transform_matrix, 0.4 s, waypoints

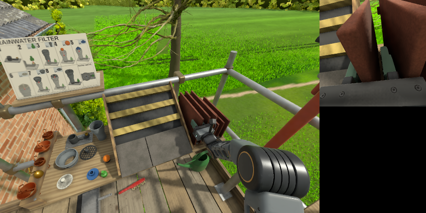R 467 486 173, 33 94 0, 94 -33 0, 30. Base. Head 52 42. Camera -10 228 737, 47 59 -66, 78 -62 0
matrix: 0.003 0.945 0.328 0.467 -0.001 -0.328 0.945 0.486 1.000 -0.003 0.000 0.173; gripper: 0.030
base: 0.000 0.000 0.000
head: 0.899 0.728

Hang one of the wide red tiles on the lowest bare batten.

matrix: 0.002 0.946 0.326 0.476 0.005 -0.326 0.946 0.515 1.000 -0.001 -0.005 0.171
base: 0.000 0.000 0.001
